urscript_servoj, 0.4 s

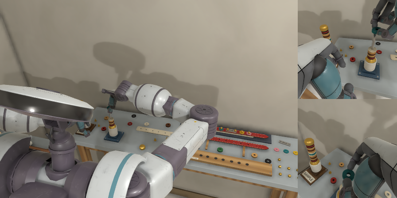R joints 101 22 -87 94 59 -49 70, 748 202 1037, -12 41 -90, 94 33 2, 13, tips 25 33 133, 26 80 135, 9 54 84. L joints 122 74 -122 134 32 -57 119, 602 272 984, 20 -37 -91, -87 -49 1, 29, tips 24 -24 133, 25 -92 135, 9 -54 93. Torso joints 498. Camera -344 -437 1934, 78 28 -57, 29 -95 -7
servoj([1.7667, 0.3792, -1.5261, 1.6434, 1.0334, -0.8631, 1.2134]) # right
rq_move(227) # right
set_thumb([0.025, 0.033, 0.133]) # right
set_index([0.026, 0.080, 0.135]) # right
set_middle([0.009, 0.054, 0.084]) # right
servoj([2.1215, 1.2927, -2.1328, 2.3358, 0.5525, -1.0011, 2.0777]) # left
rq_move(193) # left
set_thumb([0.024, -0.024, 0.133]) # left
set_index([0.025, -0.092, 0.135]) # left
set_middle([0.009, -0.054, 0.093]) # left
set_torso([0.498])

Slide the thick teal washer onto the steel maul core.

servoj([1.7471, 0.3699, -1.5296, 1.6402, 0.9941, -0.8534, 1.2287]) # right
rq_move(233) # right
set_thumb([0.024, 0.035, 0.132]) # right
set_index([0.026, 0.076, 0.134]) # right
set_middle([0.009, 0.054, 0.083]) # right
servoj([2.1214, 1.2929, -2.1329, 2.3353, 0.5524, -1.0002, 2.0774]) # left
rq_move(192) # left
set_thumb([0.024, -0.023, 0.133]) # left
set_middle([0.009, -0.054, 0.092]) # left
